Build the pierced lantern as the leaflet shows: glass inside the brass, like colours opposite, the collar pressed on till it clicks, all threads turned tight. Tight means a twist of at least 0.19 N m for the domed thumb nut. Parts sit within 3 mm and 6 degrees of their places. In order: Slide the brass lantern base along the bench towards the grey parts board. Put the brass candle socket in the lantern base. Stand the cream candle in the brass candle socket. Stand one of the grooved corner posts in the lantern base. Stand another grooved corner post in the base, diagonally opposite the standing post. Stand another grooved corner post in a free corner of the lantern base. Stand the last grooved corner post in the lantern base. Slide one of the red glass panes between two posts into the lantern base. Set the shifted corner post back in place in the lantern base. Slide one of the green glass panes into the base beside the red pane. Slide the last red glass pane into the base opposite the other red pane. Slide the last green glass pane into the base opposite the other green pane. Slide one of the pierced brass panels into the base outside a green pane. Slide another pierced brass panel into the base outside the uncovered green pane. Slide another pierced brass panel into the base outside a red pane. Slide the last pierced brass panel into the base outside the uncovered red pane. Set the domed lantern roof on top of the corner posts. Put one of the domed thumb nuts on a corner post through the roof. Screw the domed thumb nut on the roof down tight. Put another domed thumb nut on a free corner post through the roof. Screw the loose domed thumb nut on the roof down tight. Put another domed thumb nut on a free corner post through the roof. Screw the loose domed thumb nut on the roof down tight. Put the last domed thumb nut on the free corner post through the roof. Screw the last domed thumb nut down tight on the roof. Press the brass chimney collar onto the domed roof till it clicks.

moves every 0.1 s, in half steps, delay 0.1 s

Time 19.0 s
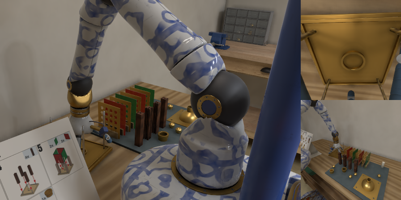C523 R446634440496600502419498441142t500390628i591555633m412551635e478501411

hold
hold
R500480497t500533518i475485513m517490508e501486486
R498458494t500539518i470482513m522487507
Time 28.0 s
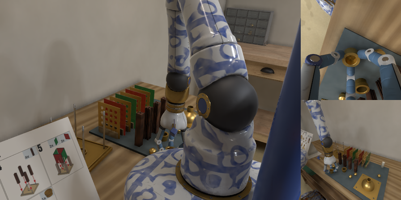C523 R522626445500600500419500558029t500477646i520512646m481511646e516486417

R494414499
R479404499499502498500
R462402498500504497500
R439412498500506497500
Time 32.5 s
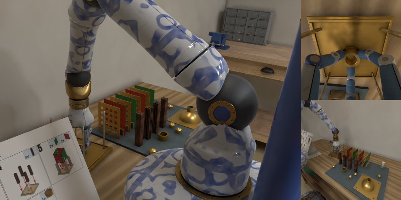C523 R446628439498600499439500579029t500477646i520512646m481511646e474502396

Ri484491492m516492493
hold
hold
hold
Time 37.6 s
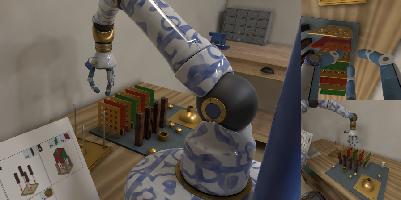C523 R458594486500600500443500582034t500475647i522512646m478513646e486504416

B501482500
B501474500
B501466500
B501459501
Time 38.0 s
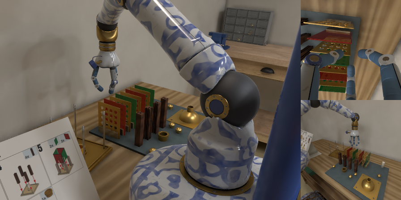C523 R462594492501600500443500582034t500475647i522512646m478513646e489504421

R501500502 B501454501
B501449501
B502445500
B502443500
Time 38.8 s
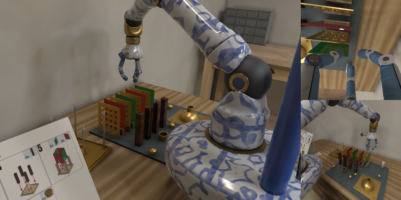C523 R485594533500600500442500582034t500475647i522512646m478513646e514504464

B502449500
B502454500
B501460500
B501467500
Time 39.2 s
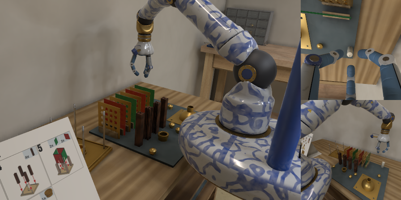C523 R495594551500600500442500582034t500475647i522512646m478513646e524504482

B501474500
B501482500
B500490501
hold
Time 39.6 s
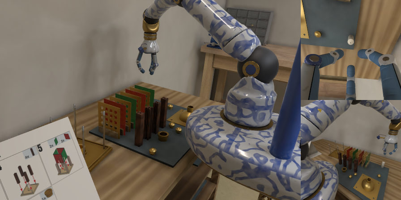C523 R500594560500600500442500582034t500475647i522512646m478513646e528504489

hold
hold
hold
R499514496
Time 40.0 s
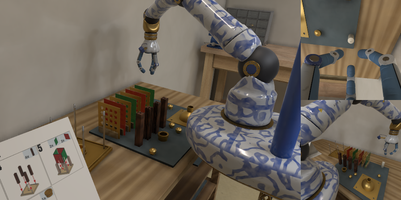C523 R500594560500600500442500582034t500475647i522512646m478513646e528504489

R498530491500502500500
R497548493
R498558494
R500566497
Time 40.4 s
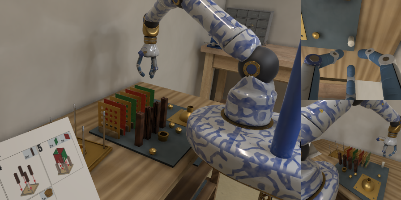C523 R500602558500600500443500582034t500475647i522512646m478513646e526507490

R500566500501500502500
R500564500
R500560500
R500546500
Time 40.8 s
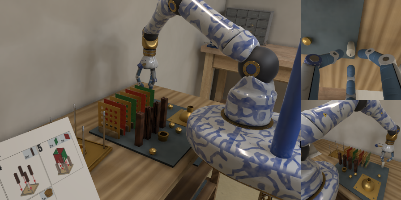C523 R500616558500600500443500582034t500475647i522512646m478513646e525513493

R500532500
R500516497
hold
R500500500
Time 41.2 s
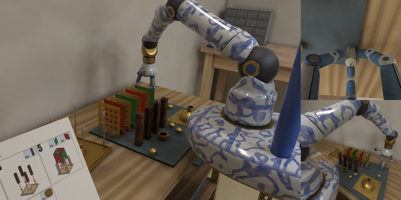C523 R500622558500600500443500582034t500475647i522512646m478513646e524516494

hold
Rt500504499i498499500m501499500
Rt500506499i496498500m503498500
Rt500505500
Rt500504500i496498500m503498500
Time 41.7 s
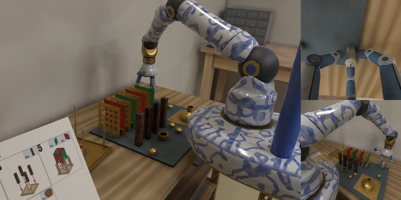C523 R500622558500600500443500582028t500479646i519511646m480512646e524516494

Rt500504500i496498500m503498500
Rt500505500i496498500m503498500
Rt500504500i496498500m504498500
Rt500499500i499500500m501499500
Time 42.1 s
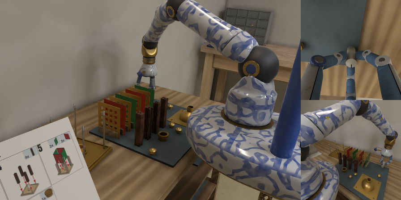C523 R500622558500600500443500582020t500484647i515509647m483510646e524516494

Rt500503498i496497497m504498498
Rt500506497i492495495m508496496
Rt500509496i489494494m510494495
hold
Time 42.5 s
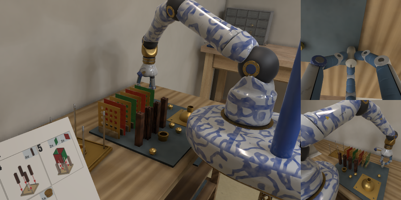C523 R500622558500600500443500582018t500485646i514508646m484509646e524516494

hold
R500480500
R500458500
R500432500
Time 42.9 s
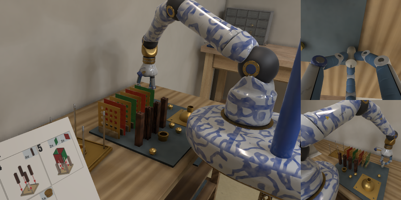C523 R500620558500600500443500582017t500485646i514508646m484509646e524515493

R500414500
R498402494
R494398487e509454467
R485402469e503452456
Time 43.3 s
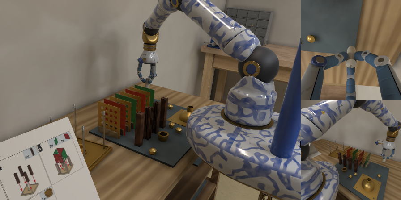C523 R499601557500600501443499582017t500485646i514508646m484509646e527503487

R474416446
R465440425
R458464410499498498500
R455482406
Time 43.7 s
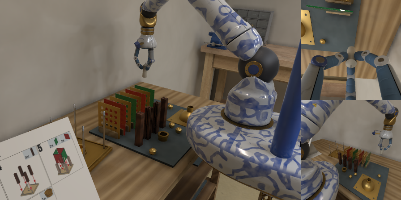C523 R494585545500600501443499582017t500485646i514508646m484509646e528493474

R455494403
R455502400
R454502401498498501500
R454502401
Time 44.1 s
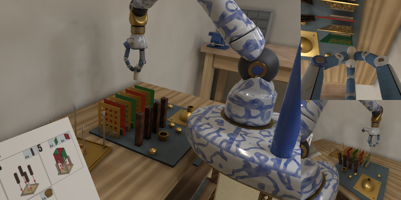C523 R484584523500600500442500582017t500485646i514508646m484509646e527487462

R454502401
R454502401500498500500i491495496m510494495
R455502403e493496447
R455502403
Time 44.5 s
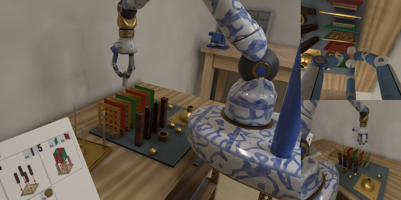C523 R474585502500600500441500581017t500485646i514508646m484509646e527485451

R454502401
R454502401500498500500
R454500401
R454502401
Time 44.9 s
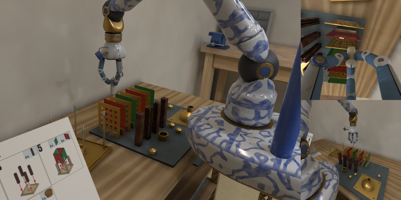C523 R465585481500600501440499580017t500485646i514508646m484509646e525485441

R455502403
R455502403498498501500
R454504401
R456516404
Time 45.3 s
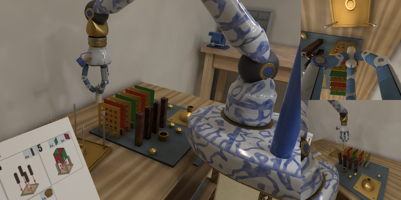C523 R455585460500600500440500580017t500485646i514508646m484509646e523488432

R457532409500498500500
R463556422e466542461
R472576440
R483584463
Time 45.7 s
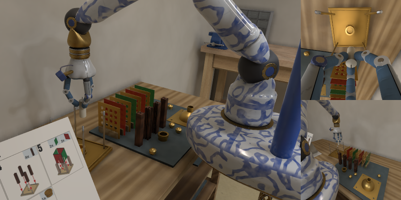C523 R447595441501600501439500579017t500485646i514508646m484509646e516496424

R492580481
R498562494
R500542500
R501520502
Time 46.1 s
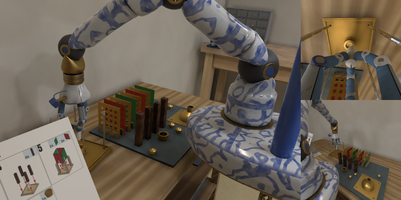C523 R445610437500600500439500579017t500485646i514508646m484509646e511503423

hold
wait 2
R500500500
hold
R504504499
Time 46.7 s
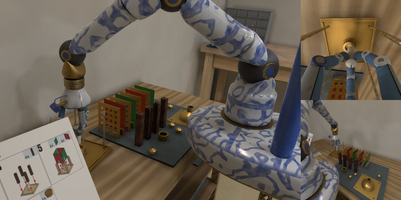C523 R445611437500600500439500579017t500485646i514508646m484509646e511503423

R506506498500500497500
R506508498
R506508498502500499500
R504510499
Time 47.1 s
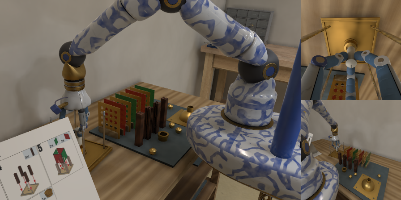C523 R446613437501600500439500579017t500485646i514508646m484509646e510504423

R502510499
R500512500
R500510500
R500510500
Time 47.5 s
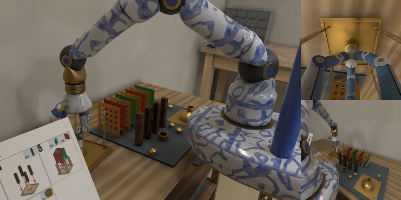C523 R446615437501600501439500579017t500485646i514508646m484509646e510505423

R500510500
R500510500m510493495
R501510502
R500512500
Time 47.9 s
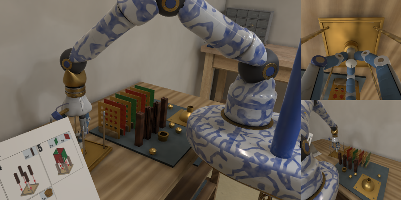C523 R446618437501600501439500579017t500485646i514508646m484509646e509506423

R500510500
R500506500
R500500500
hold
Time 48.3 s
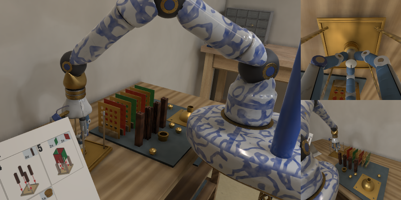C523 R446619437501600501439500579017t500485646i514508646m484509646e509507423

R500500500
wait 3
Rt500504498i495497498m506496497
Rt500501500i499499500m501499500
Rt500499500i501500500m499500500
Rt500499500i501501500m499501500
Rt500498500i502501500m499501500
Rt500497500i502501500m498501500
Rt500492500i507504500m493504500
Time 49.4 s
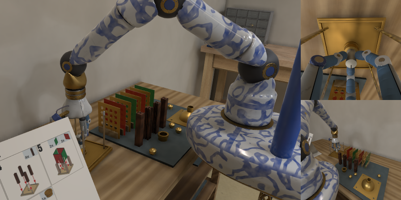C523 R446619437501600501439500579023t500482646i516509646m481510646e509507423

Rt500491500i508504500m493504500
Rt500493500i506504500m495503500
Rt500496500m499501500
hold
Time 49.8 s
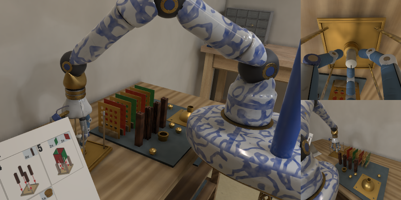C523 R446619437501600501439500579040t500472646i524514646m476514646e509507423

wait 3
R500492500
R500474500
R503450500500498500500
R507426502500496500500
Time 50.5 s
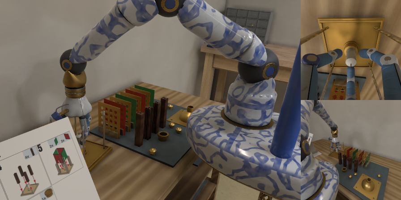C523 R446615437501600501439500579040t500472646i524514646m476514646e511504423

R516412507500490500500
R535406515500476497500
R556416524499462498500
R578436532499448498500
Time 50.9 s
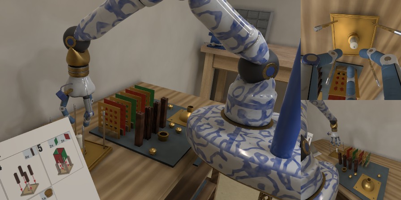C523 R452597439501600501429500571040t500472646i524514646m476514646e521490426

R593458538499436498500
R601478542499430498500
R605490544499428498500
R605494544499428498500
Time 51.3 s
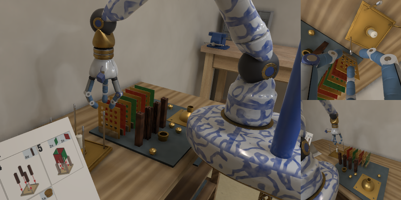C523 R468589446500600501407499537040t500472646i524514646m476514646e533479432

R601502542499432498500
R589514537500440497500
R565526527500454497500
R535534515500474497500
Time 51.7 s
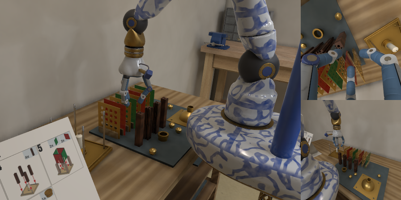C523 R491590456499600500401499485040t500472646i524514646m476514646e548471440

R513532507
R503518500499498498500
hold
hold
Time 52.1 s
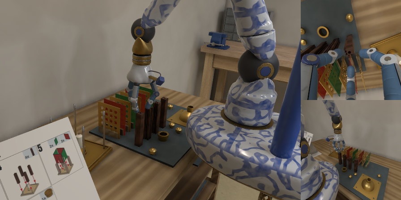C523 R494596457500600499403500477040t500472646i524514646m476514646e546472441

hold
R506512501
R513528503502500499500
R510544502
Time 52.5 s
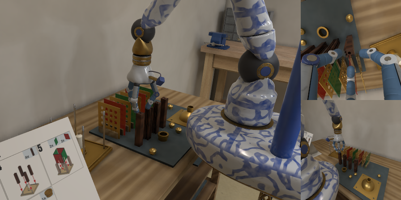C523 R495597457500600500403500478040t500472646i524514646m476514646e544473441

R503556500e456522497
R500560500
R502556499
R503544500
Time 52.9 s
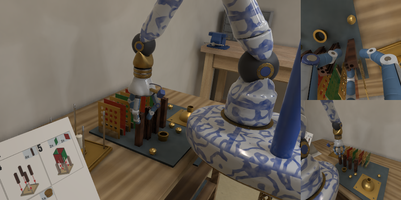C523 R495609457501600500403501478040t500472646i524514646m476514646e534478442

R501530502
R500514500
R500504500
hold
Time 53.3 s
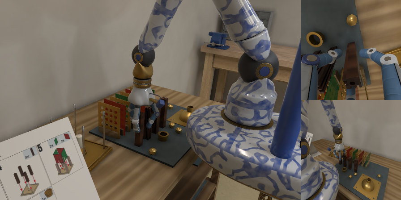C523 R495615458501600500403501478040t500472646i524514646m476514646e531481443

hold
Rt500504500i496497500m504498500
hold
Rt500504500i496497500m504498500
Rt500504500i496498500m504498500
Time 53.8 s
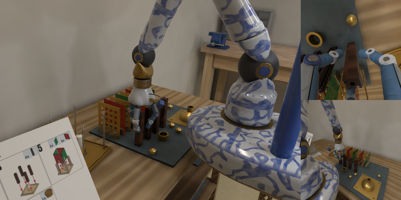C523 R495615458501600500403501478032t500476646i521512647m479512646e531481443

Rt500504500i496498500m504498500
Rt500504500i496498500m504498500
Rt500504500i496498500m504497500
Rt500501500i498499499m501499499
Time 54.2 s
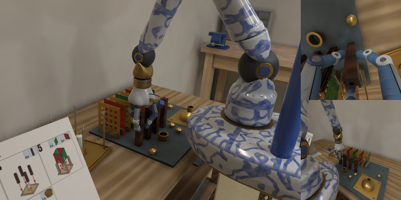C523 R495615458501600500403501478024t500480647i517510647m483510647e531481443

Rt500504498i493496497m506496497
Rt500508496i488493494m511493494
Rt500510495i486492493m514492493
hold
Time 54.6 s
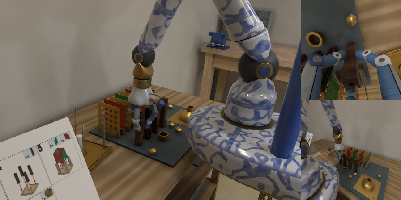C523 R495615458501600500403501478021t500481646i515509646m484510646e531481443

Ri488493493
Rm512492493
hold
hold
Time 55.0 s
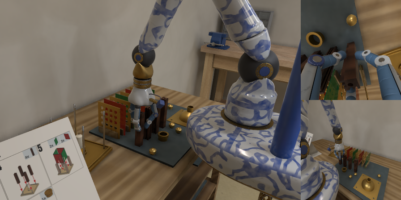C523 R495615458501600500403501478021t500481646i515508646m484510646e531481443

R500482500
R499462498
R495442494
R487430487500498500500
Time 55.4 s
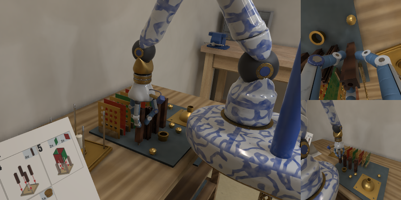C523 R495608457500600500403500478021t500481646i515508646m484510646e537477441

R469428471500496500500
R452434456502496499500
R439442447502494499500
R435448442500494500500
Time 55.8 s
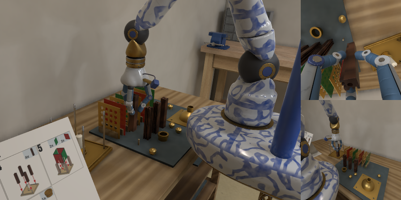C523 R486593449501600501403501474021t500481646i515508646m484509646e543474437

R435452439500494500500
R433452439500494500500
R434450440500494500500
R434450440500494500500
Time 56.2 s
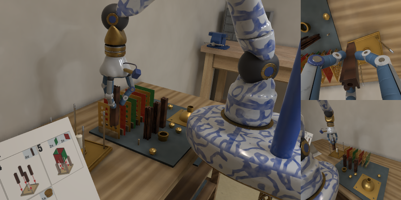C523 R472582435501600501405501470021t500481646i515508646m484509646e540476432

R435452439500494500500t500510496m511491494
R435452442500494500500e472520471
R442458447501494502500
R452470456500494503500i489494495
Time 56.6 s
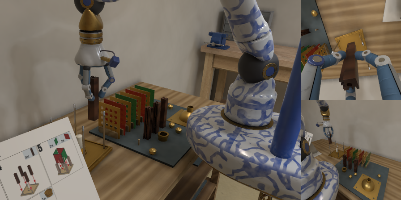C523 R459572423501600502406502466021t500480646i515508646m483509646e533480427

R471496474
R490518490
R499518498500500500500
hold
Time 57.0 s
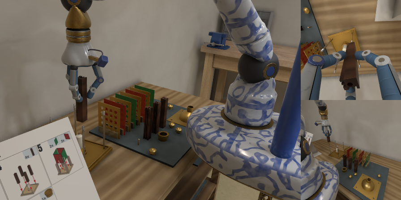C523 R455574419501600502407501464021t500480646i515509646m483509646e530483425

hold
hold
R500502500
R500506500500498500500
R502510499499496498500
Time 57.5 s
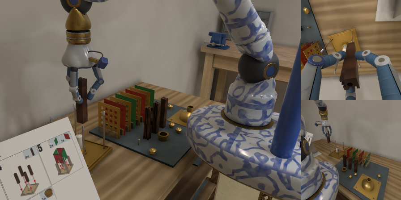C523 R455574419501600502407501464021t500480646i515509646m483509646e530483425

R502510499
R502510499499498498500t500511495i490493494m512492494
R500510500
R500510500
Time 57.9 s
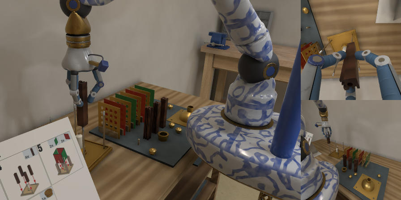C523 R455577419502600501407502462021t500480646i515508646m483509646e529484425

R500510500
R500510500
R498508504
R498508507
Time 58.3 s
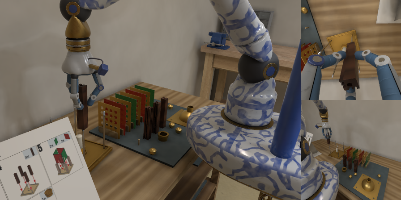C523 R455579419502600501407502462021t500480646i515508646m483509646e528484425

R499508506
R500508503
R498508501
R500510500i492497496m512490493
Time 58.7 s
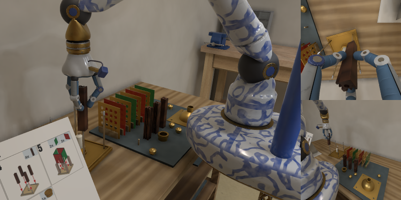C523 R454581420502600501407502462019t500481646i514506645m484510646e527485426

R500510500t500508496i494499498m510491494
R500508500t500507497i496500499m508492495
hold
Ri496500499m508491495
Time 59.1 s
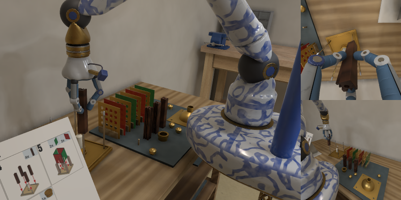C523 R454583420502600501407502462020t500481646i514507645m483510646e527485425

hold
hold
R502510496
R504524492
